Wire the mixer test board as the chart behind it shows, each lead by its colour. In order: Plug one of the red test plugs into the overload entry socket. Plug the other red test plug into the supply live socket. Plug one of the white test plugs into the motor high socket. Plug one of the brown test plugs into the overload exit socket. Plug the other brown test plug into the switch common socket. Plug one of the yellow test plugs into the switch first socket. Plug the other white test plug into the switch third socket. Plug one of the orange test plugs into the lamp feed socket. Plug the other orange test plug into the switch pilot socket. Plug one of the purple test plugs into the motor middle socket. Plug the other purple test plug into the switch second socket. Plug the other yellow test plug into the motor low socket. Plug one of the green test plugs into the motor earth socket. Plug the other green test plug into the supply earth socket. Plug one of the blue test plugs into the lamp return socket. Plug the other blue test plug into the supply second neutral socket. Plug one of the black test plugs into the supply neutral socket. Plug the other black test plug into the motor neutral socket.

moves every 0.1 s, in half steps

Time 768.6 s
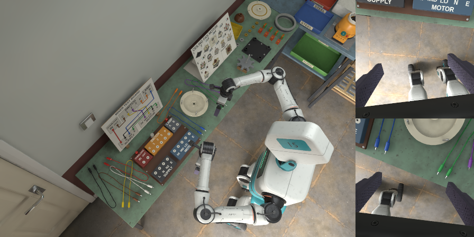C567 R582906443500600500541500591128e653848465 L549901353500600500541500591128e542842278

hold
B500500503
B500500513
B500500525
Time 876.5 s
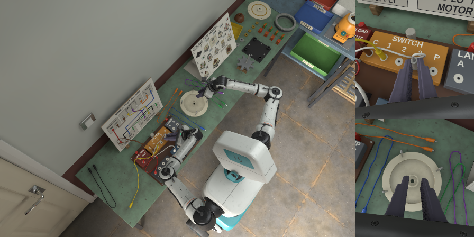C567 R550917468462591517541500591024e649858438 L498943403433572518525500597012e502883329

hold
hold
hold
L504498499
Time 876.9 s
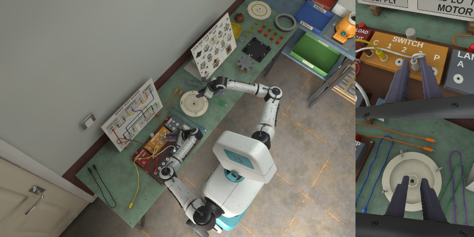C567 R550917468462591517541500591024e649858438 L498942403433572518525500597021e502883329

L513488497
L528466493
L542436489e503476516
L531414480e486466508
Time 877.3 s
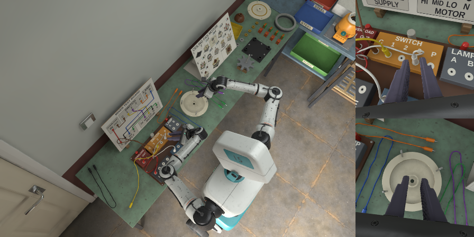C567 R550917468462591517541500591024e649858438 L505932401433572518526499597021e502880331

L496404467497504497500e458456490
L457420450496508495500e426436465
L428450433495510494500e404416439
L412476422493512495500e400406414
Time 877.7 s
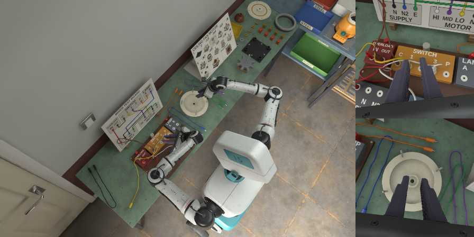C567 R550917468462591517541500591024e649858438 L494917390437575521532500595021e488867323

L407488416494512492500e412424394
L408492415494512492500e426450380
L408492415494512492500
L409492416494512492500
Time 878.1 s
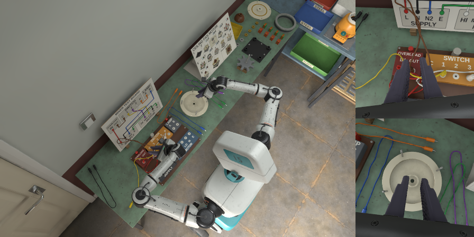C567 R550917468462591517541500591024e649858438 L474915371444579524542502591021e471855297

L411492418495514491500
L411494418497514493500
L408492418497512493500
L408492418495512494500
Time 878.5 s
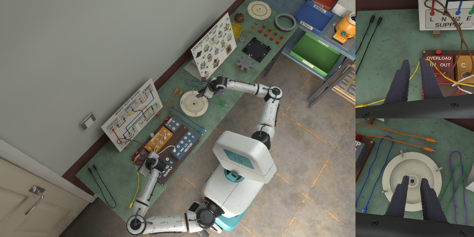C567 R550917468462591517541500591024e649858438 L454913353452583527551502586021e467852266

L408492418496514495500
L409492416498514494500
L409492416498512494500
L413492421496510495500e529488431
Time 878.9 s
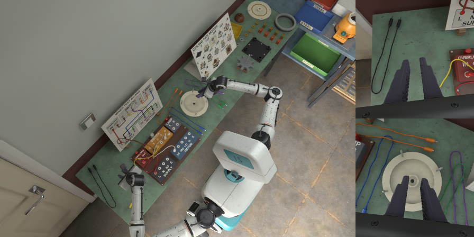C567 R550917468462591517541500591024e649858438 L434912335458586530560500580021e473851242

L418494424497510497500e525488449
L434494440499508498500
L457498460
L478498482
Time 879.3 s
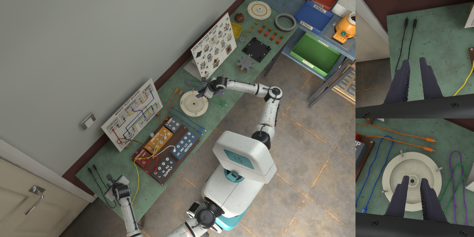C567 R550917468462591517541500591024e649858438 L421911324461586532563500577021e477849234

L492498493
hold
L500500500
hold
B500500505
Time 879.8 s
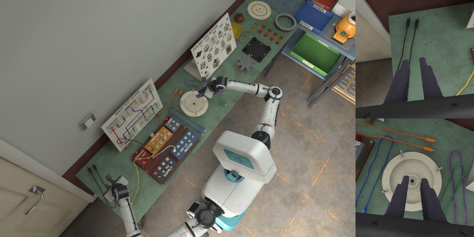C567 R550917468462591517541500591024e649858438 L421910324461586532563500578021e478849233

B500500518
R497500500 B500500536
L499502496 B500500550
B500500558
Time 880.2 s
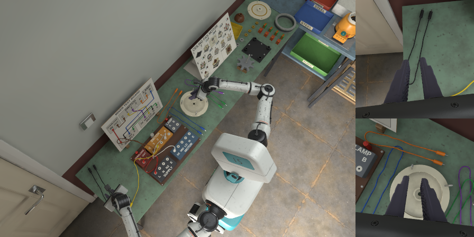C567 R535917463460591514532500595024e636858443 L421911307458586527555501583021e486849223

R499500498 B500500559
B500500552
B500500538
R501500502 B500500520
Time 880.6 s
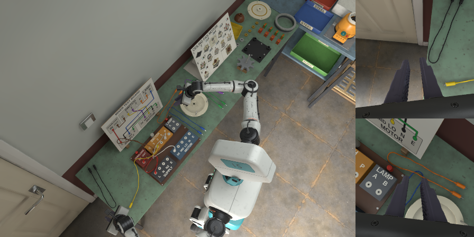C567 R512917452459591507517500598024e615858449 L424911280454586521542500591021e501849207

L501498502
R503500503 L500498504
hold
hold
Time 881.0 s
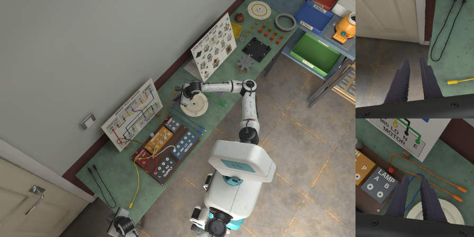C567 R511917452459591507516500599024e614858449 L424910279454586520541500591021e502849206

hold
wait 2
R500500500 E490500
E469500
E447500
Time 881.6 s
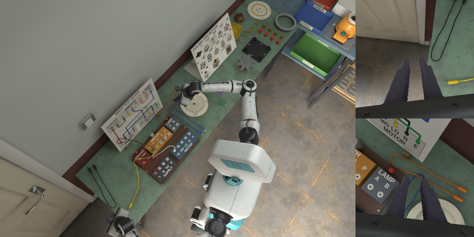C567 R511917452459591507516500599024e614858449 L424910279454586520541500591021e502849206

E440500
E455500
hold
hold
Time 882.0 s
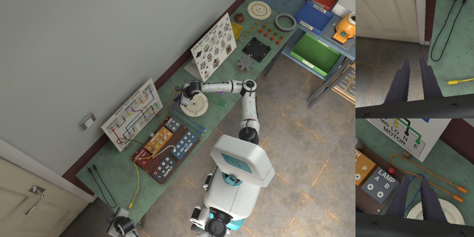C567 R511917452459591507516500599024e614858449 L424910279454586520541500591021e502849206

hold
hold
hold
hold
R500506510505494496500
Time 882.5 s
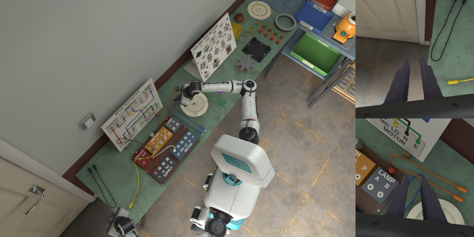C567 R511917452459591507516499599024e614858449 L424910279454586520541500591021e502849206

R503512523511488491500
R505522545522476482500
R507530563531462472500
R507534569536454466500
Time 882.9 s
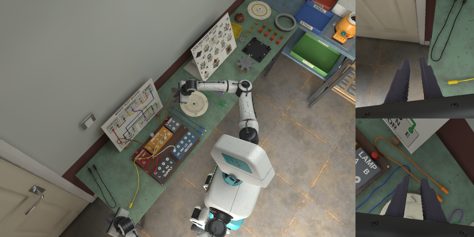C567 R512922463471594516492481598024e608859449 L424910279454586520541500591021e502849206

R507532566535452461500
R507530563533452458500
R507530563530452455500
R507530563526452453500
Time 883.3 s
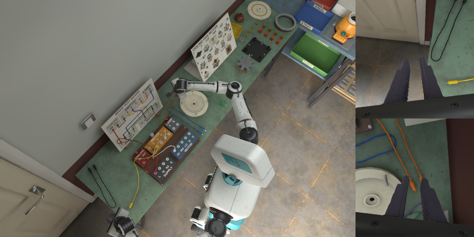C567 R514929477494595532449470581024e595862448 L424910279454586520541501591021e502849206

R507530563522452451500
R509534565518452449500
R507538566515454449500
R506546565512460452500
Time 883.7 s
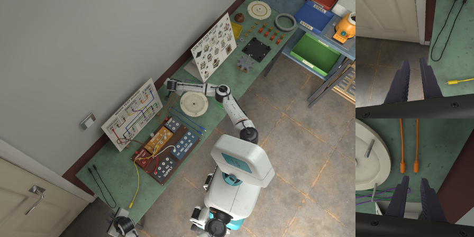C567 R516937491516588544417488554024e579864443 L424910279454586520541501591021e502849206

R505548557509466460500
R503540536504480476500
R501528517
R499514506
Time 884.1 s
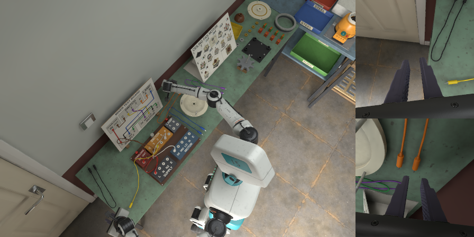C567 R517944498524584548410501543024e567868437 L424910279454586520541500591021e502849206

hold
R500502500
R500502500
hold
hold
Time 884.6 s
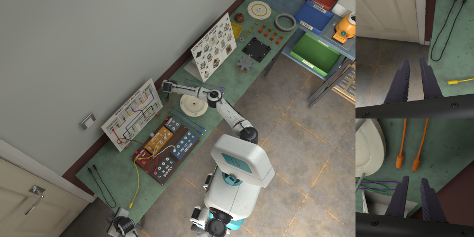C567 R517945498524584549410500543024e568868437 L424910279454586520541500591021e502849206

R499504496
R495508491500504500500
R496516488502508499500
R496524488501510502500
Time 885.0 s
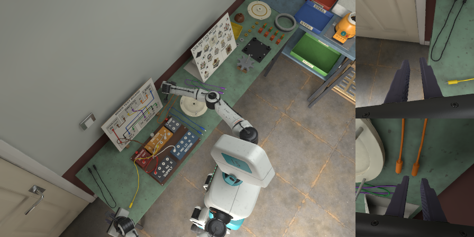C567 R516947496526584548412500547024e565869435 L424910279454586520541500591021e502849206

R498528491501506502500
R499528496500504500500
R499526496
R499522498
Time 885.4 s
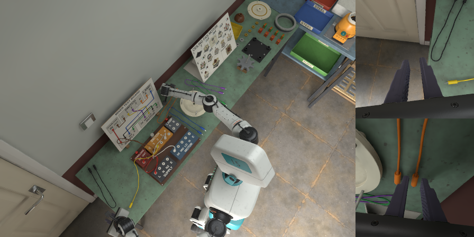C567 R516953495527584547413500549024e562873432 L424910279454586520541500591021e502849206

R501516502
R501510502
hold
hold
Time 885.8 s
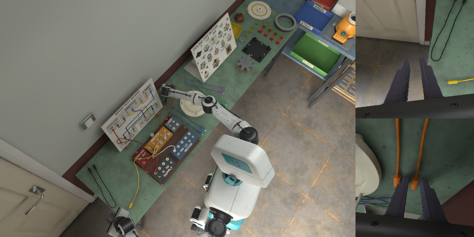C567 R516955495527584548413500549024e561874430 L424910279454586520541500591021e502849206

R498502501500500500476
hold
hold
hold
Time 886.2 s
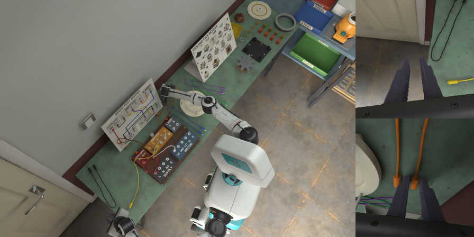C567 R516955495527584548413500549012e560874430 L424910279454586520541500591021e502849206

hold
R500502500
hold
hold
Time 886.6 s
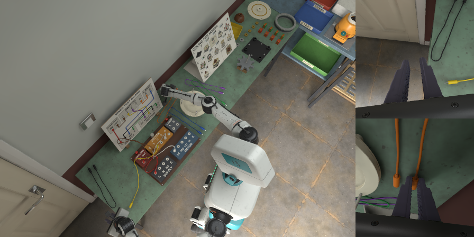C567 R516955495527584548413500549011e560874430 L424910279454586520541500591021e502849206

R502494499
R500482497501502504500
R499456496505510516500e549470545
R500436490509518527500
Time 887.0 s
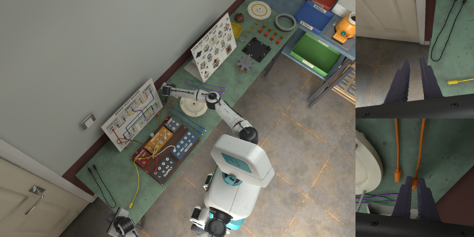C567 R515948494522584549416491553011e566871435 L424910279454586520541500591021e502849206

R500422484511526540500
R498410476513534551500
R499410460511538558500
R498424440508538561500
